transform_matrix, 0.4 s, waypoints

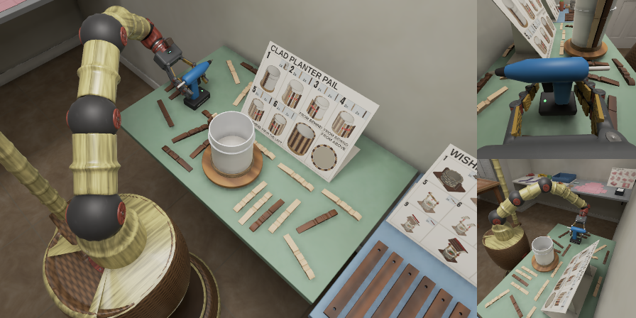R 590 292 85, 9 -86 -50, -100 -10 0, 80. Base. Camera 23 -472 1001, 40 38 -83, 69 -72 0
matrix: 0.047 -0.995 0.088 0.590 -0.493 -0.100 -0.864 0.292 0.869 -0.003 -0.495 0.085; gripper: 0.080
base: 0.000 0.000 0.000

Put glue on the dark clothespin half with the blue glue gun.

matrix: 0.042 -0.996 0.081 0.591 -0.495 -0.091 -0.864 0.293 0.868 -0.004 -0.497 0.085; gripper: 0.062
